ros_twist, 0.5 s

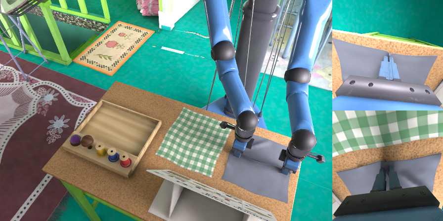R 530 126 14, 0 0 -100, -100 1 0, 14. L 532 326 14, 0 0 -100, 100 -1 0, 2. Base. Camera 1206 161 1056, -56 -31 -77, -44 90 -4

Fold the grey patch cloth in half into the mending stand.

right_twist: {linear: {x: 0.000, y: -0.002, z: 0.000}, angular: {x: 0.00, y: 0.00, z: 0.00}}
right_gripper: {position: 0.005}
left_twist: {linear: {x: 0.000, y: 0.000, z: 0.000}, angular: {x: 0.00, y: 0.00, z: 0.00}}
left_gripper: {position: 0.000}
cmd_vel: {linear: {x: 0.000, y: 0.000}, angular: {z: 0.000}}
